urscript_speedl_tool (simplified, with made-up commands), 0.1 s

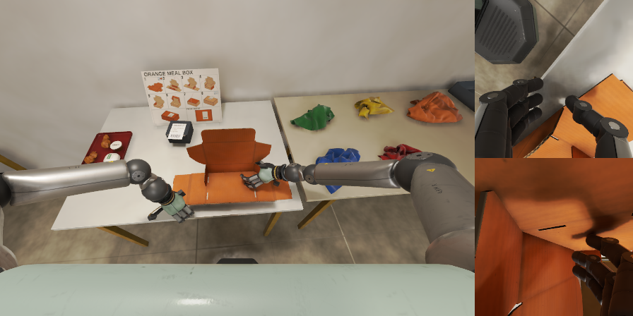R 53 738 441, -75 57 35, -38 7 -92, 60, tips 0 -45 145, 23 50 145, 0 32 147, -23 33 147. L -229 745 259, 14 99 4, -62 5 79, 29, tips 0 25 145, 23 -23 146, 0 -23 147, -23 -23 147. Base. Head 0 54. Camera 776, 0 81 58, 100 0 0

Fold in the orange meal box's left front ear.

right: speedl(in_tool([0.000, 0.000, 0.000, 0.00, 0.00, 0.00]), a=5)
right: rq_move(137)
right: set_thumb([0.000, 0.000, 0.000])
right: set_index([0.000, 0.000, 0.000])
right: set_middle([0.000, 0.000, 0.000])
right: set_ring([0.000, 0.000, 0.000])
left: speedl(in_tool([-0.079, 0.093, -0.007, -0.06, -0.14, -0.07]), a=5)
left: rq_move(195)
left: set_thumb([0.000, 0.000, 0.000])
left: set_index([0.000, 0.000, 0.000])
left: set_middle([0.000, 0.000, 0.000])
left: set_ring([0.000, 0.000, 0.000])
set_base([0.000, 0.000, 0.00])
set_head([0.00, 0.00])
